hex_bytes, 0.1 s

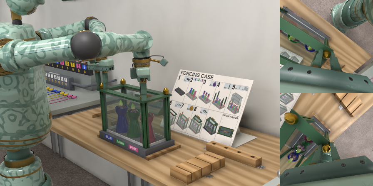R -4 354 1341, 0 100 0, 10 0 -99, 24. L -185 353 1568, 0 100 1, -87 -1 49, 23. Base. Camera 600, -1 24 97, 100 5 0

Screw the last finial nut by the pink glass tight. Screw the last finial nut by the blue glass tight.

80080080080080093AD4E7FE8008007F9823953D4E800800800
